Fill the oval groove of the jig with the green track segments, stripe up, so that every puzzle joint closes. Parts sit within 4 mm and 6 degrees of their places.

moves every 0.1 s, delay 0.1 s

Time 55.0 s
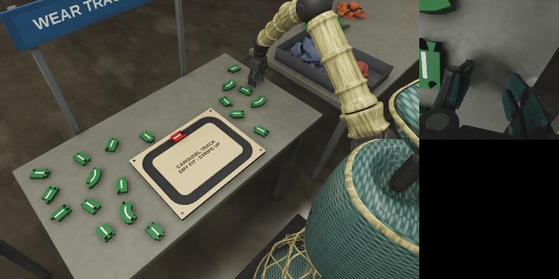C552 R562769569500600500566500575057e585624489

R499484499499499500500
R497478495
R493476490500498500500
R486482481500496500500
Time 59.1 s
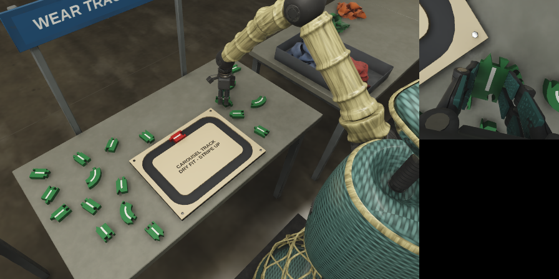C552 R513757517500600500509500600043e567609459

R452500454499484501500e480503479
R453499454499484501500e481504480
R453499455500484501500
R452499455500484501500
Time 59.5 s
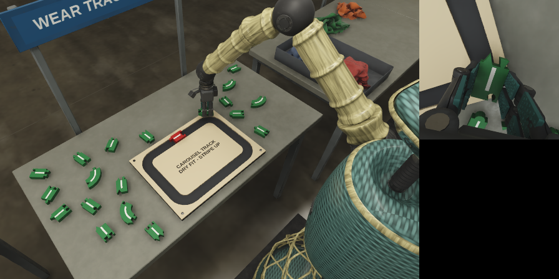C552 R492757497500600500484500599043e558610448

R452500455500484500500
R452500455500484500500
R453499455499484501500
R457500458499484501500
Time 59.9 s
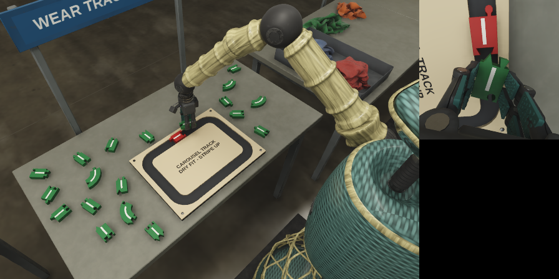C552 R471757476501600500460500592043e549614439

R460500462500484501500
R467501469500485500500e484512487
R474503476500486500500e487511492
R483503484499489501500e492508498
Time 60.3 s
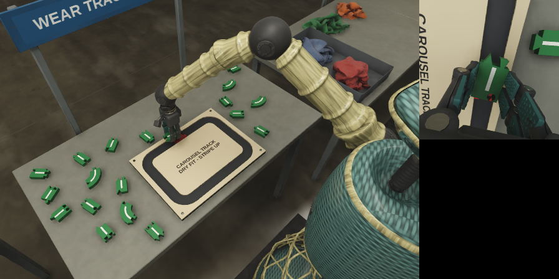C552 R455757461501600500439500580043e541619432

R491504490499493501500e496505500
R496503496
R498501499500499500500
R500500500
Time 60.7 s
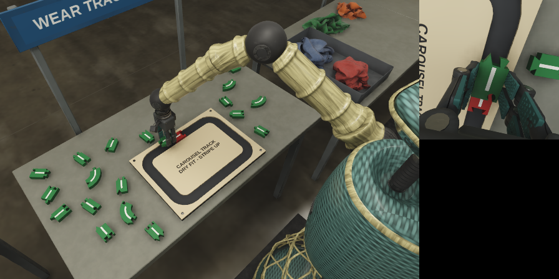C552 R451759457500600500432500574043e538622431

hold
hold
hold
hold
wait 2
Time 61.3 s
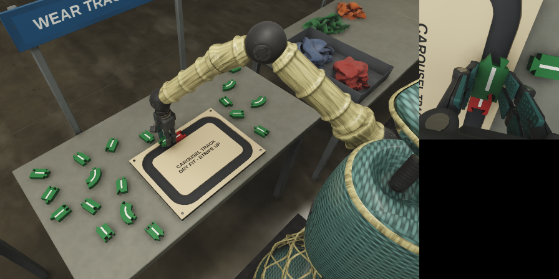C552 R451759457500600500432500574043e538622431

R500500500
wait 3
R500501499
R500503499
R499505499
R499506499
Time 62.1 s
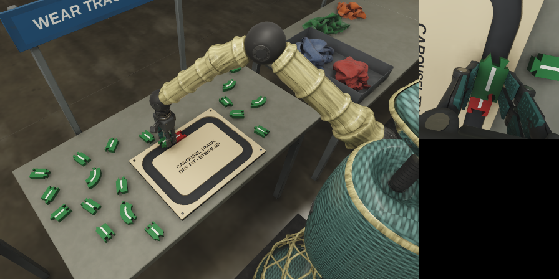C552 R451760457500600500432500574043e538623431

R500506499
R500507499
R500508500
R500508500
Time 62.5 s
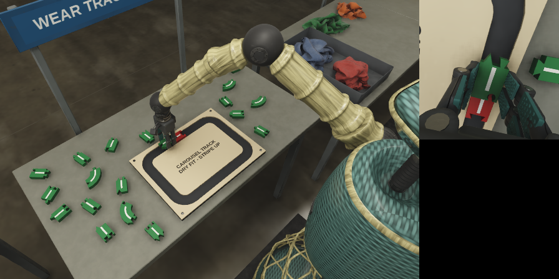C552 R451763457500600500432501574043e537625432

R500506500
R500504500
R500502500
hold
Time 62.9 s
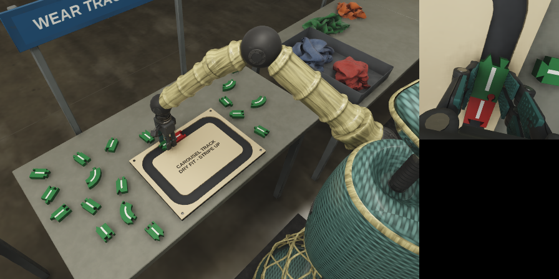C552 R451766457500600500432500574043e536626432

hold
hold
R501500499500500500514
hold
hold
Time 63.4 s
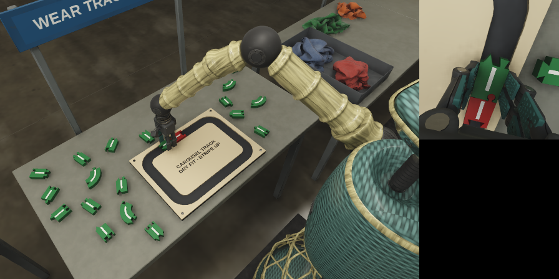C552 R451766457500600500432500574050e536626432

hold
R500497500
R500492500
R503487501501502501500
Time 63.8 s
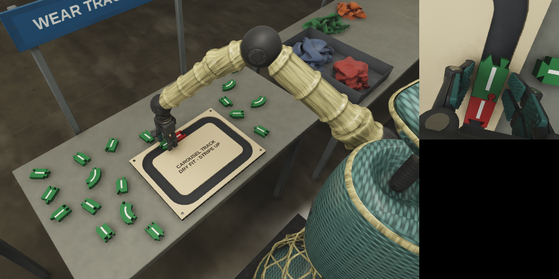C552 R451765457500600500432501574057e536626432

R509483501501505501500
R518484502500510500500
R527490505500514500500
R537496507500517500500
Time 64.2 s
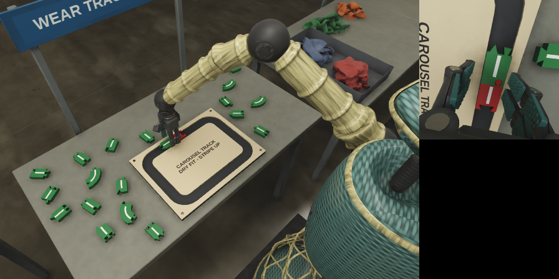C552 R457759458499600500441499581057e540620430

R546499509500519499500
R554500510499519499500
R559500511499519500500
R561499511500519500500
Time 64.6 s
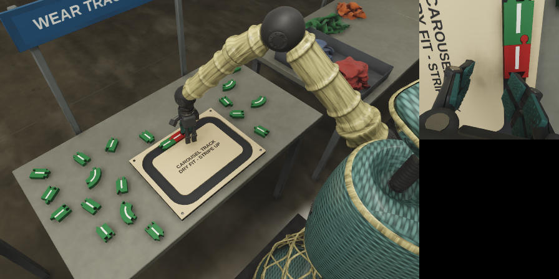C552 R478759462499600500466500594057e548611429

R561499511500519499500e522480496
R561499511500519499500e521482497
R561500511500519499500
R562500512500519499500
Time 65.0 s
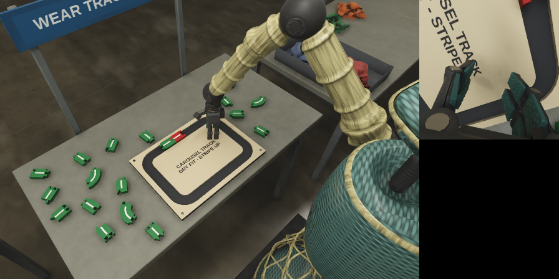C552 R505758468499600500495500600057e559601429

R562500512500519499500
R561499511500519499500
R560500511500519499500
R558500511500519499500
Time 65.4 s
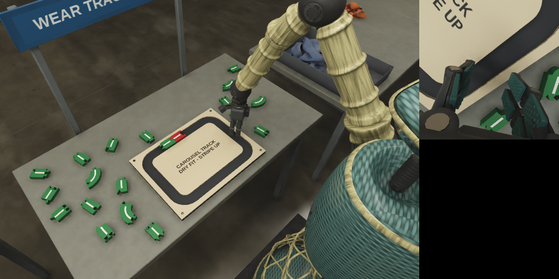C552 R532758473499600500524500597057e570594433

R555500510500519499500
R547502508500518499500
R537504507500517499500
R527506506500514499500
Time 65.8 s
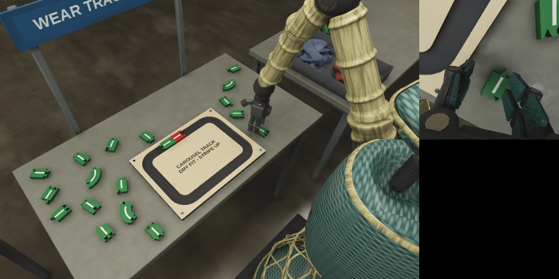C552 R555759477499600500550501586057e581590439

R517507504500510499500
R509506502501506499500
R503505500
R500503499
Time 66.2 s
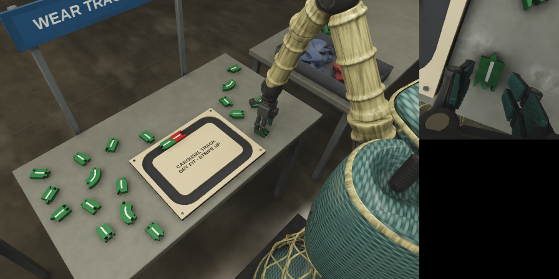C552 R561762479499600500562500579057e582591442

R499501500500500500500
hold
hold
hold
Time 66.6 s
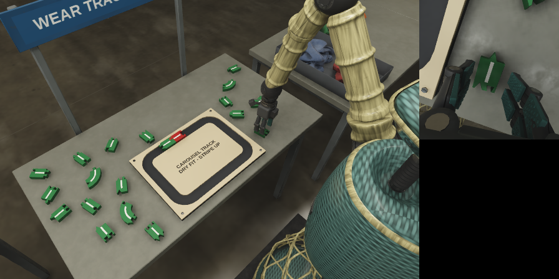C552 R561763479500600500562500578057e581592443

hold
R500503499
R499507499
R499511499
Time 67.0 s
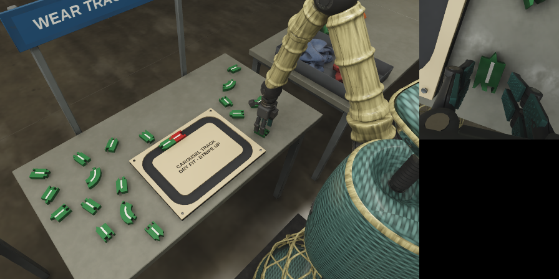C552 R561764479500600500562500579057e581593444

R499512499
R500511499
R500507500
R500503500
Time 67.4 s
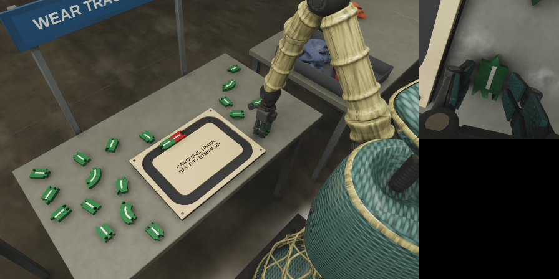C552 R561769479500600500562500578057e579595448

R500501499
hold
hold
R500500500500500500477
hold
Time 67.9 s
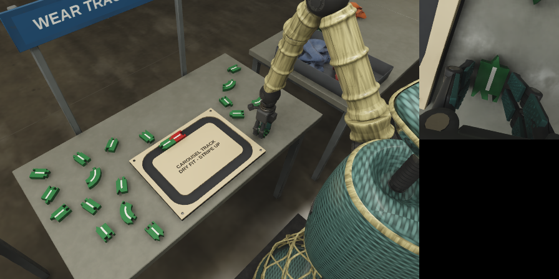C552 R561769479500600500562500578057e578596449

hold
hold
R500498499
R499493499
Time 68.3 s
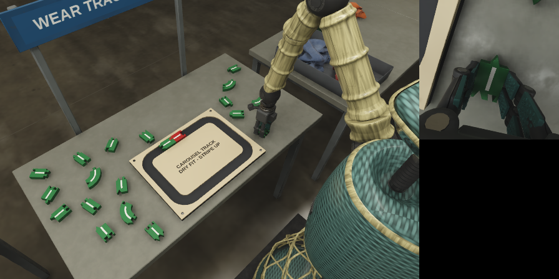C552 R561769479500600500562500578042e578596449

R498486499
R494478498500497499500
R488474497500493499500e503486472
R478479494500489500500e499490475
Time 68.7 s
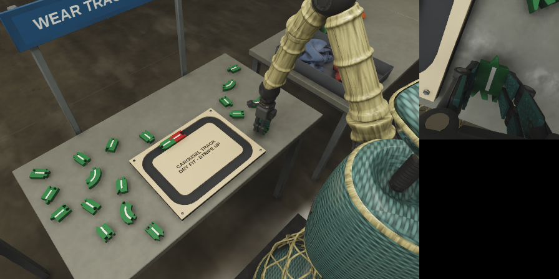C552 R559762478500600500559500581042e580592443

R469486492499486500500e493496481
R458494491499484500500e486503485
R450498488500483500500e481507488
R445500486500483501500e478509489
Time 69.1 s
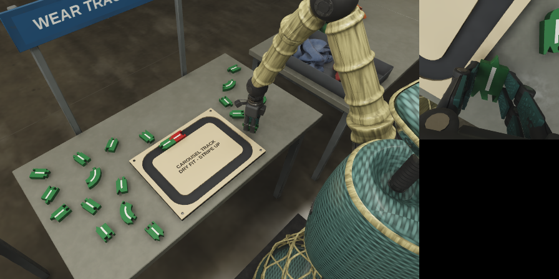C552 R543757474501600500540500592042e577590433

R442499485500483501500e477510490
R441500485500482501500e477512492
R440500485500482501500e478513493
R440501485499483501500e478515495
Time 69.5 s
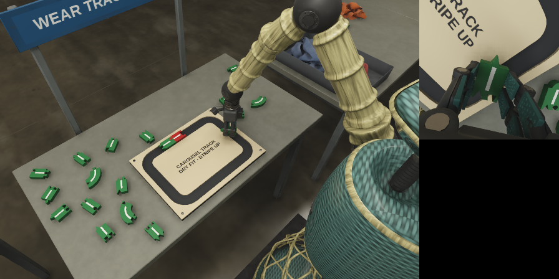C552 R515757467501600500511500599042e563597426

R440500485499483501500e478516495
R440500486500483501500e478517496
R440500486500483501500
R440500485500483501500
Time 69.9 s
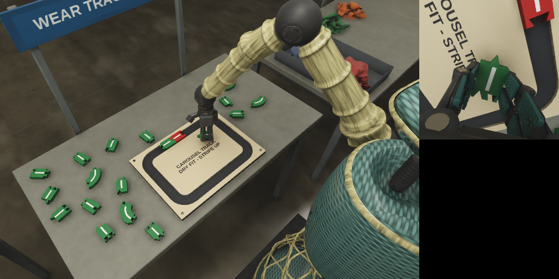C552 R491757461501600500488500599042e555602423

R440500485500483501500
R440500485500483501500
R441500486500483501500
R444500487500483501500
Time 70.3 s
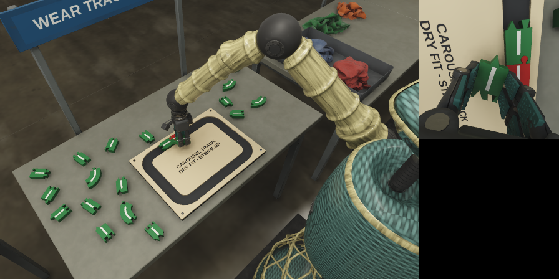C552 R465757453501600500462500593042e545612422

R449501488500483501500e480525502
R459502491500483501500e483522503
R468504492499485501500e487519504
R479505495499489501500e491514505
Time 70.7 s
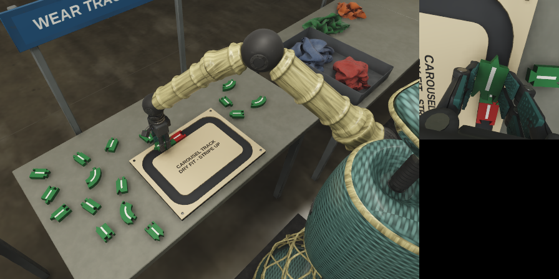C552 R445757448501600500440501580042e535623423

R488505497500493501500e494510504
R494503499500496501500
R499502499
R500501500
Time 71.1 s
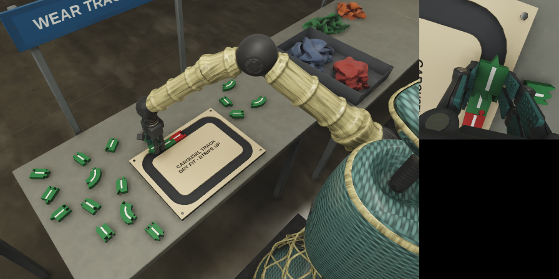C552 R440759447500600500432500574042e532628425

hold
hold
R501500500
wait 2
R500501499
R501502498
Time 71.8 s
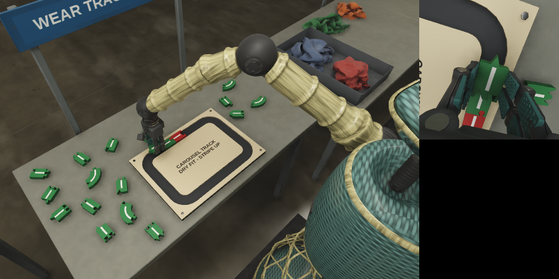C552 R440760447500600499432500574042e532628425

R501503498
R500503499
R500505500
R500507500
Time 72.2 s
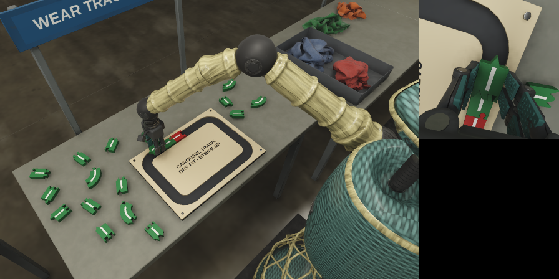C552 R440761447500600499432500574042e532629425

R500508500
R500508500
R500506499
R501504499
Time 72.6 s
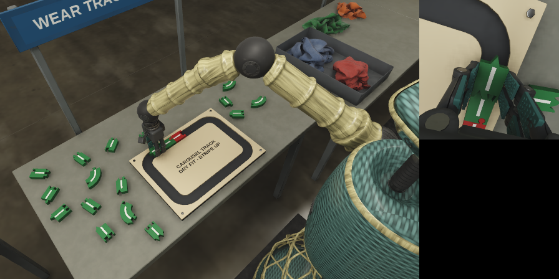C552 R440765447500600499432500574042e530631425

R501502500
hold
hold
hold
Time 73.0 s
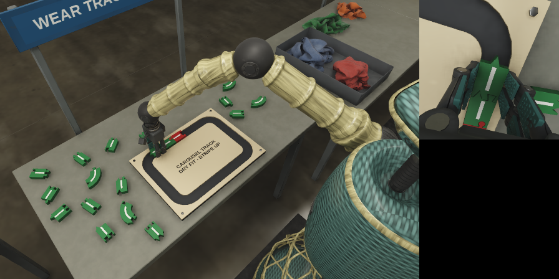C552 R440766447500600500432500574042e530631425

R500500499500500500514
hold
hold
hold
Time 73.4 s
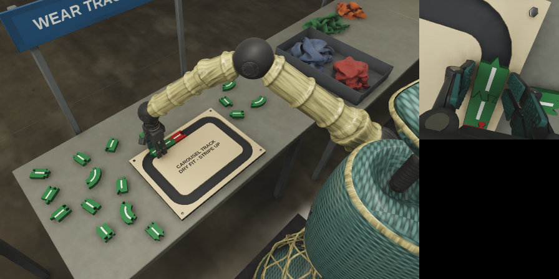C552 R440766447500600499432500574056e530631425

R500497500501499500500
R500492500
R499487501500495500500
R498483503500488500500
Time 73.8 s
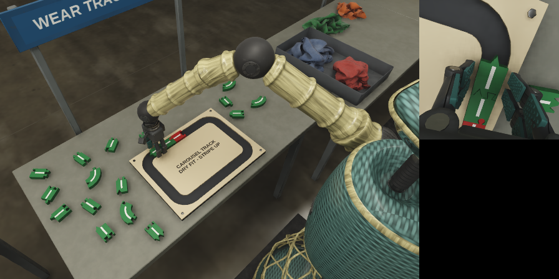C552 R440763447500600500430500571057e531630425

R495485508500480500500
R492490511500472500500
R490496515500465500500
R487499519500462500500
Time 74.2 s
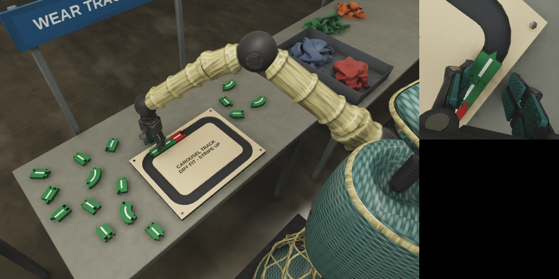C552 R437758451500600501410500544057e533630431

R485501522500462500500
R483500524499462500500e498523528
R483500523499462500500e498524526
R484501522500461500500
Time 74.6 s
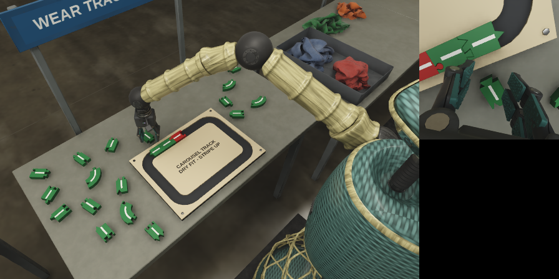C552 R430758461500600500401500487057e533638445

R487502519500462501500
R489504515500465501500
R492506511500471501500
R495507506500479500500
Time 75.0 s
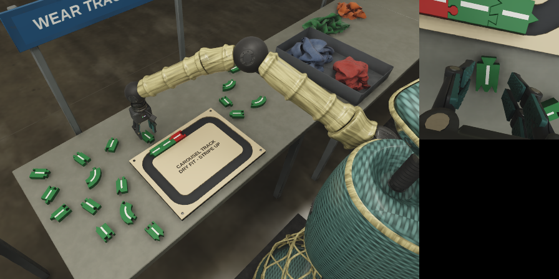C552 R424760469500600500426500433057e532651456

R498506503501488500500
R499504500501495501500
R500502499500498500500
hold
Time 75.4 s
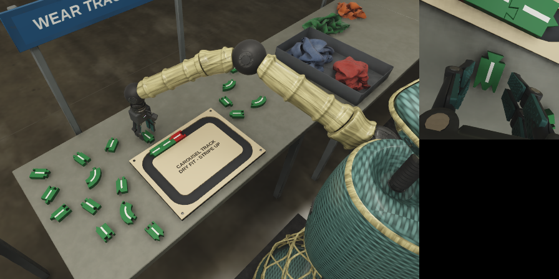C552 R424762470500600500434500425057e532653457

hold
R500500500
hold
R500501500
R501505500500501500500
R501509500
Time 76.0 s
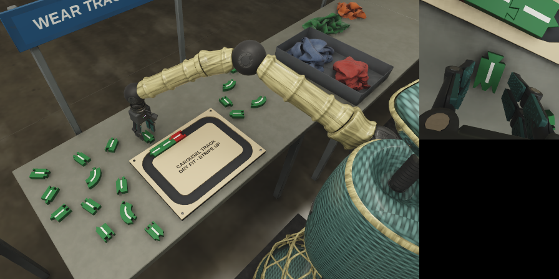C552 R424763470500600500434500424057e532653457

R501512500
R500512500
R500510500
R500506500500501501500
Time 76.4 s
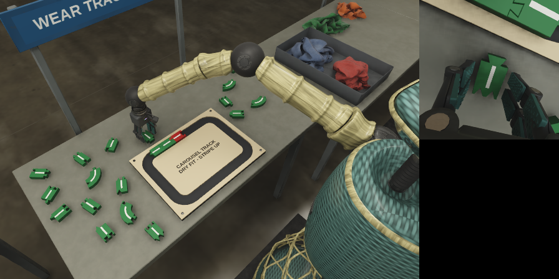C552 R424768470501600500434500425057e531656457

hold
R500500499500500500500
hold
R500500500
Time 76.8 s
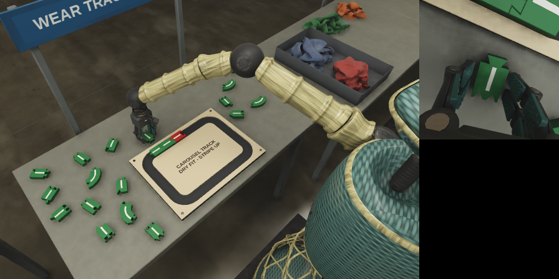C552 R424769470500600500433500425057e531656458

R500499500500500500477
hold
hold
hold
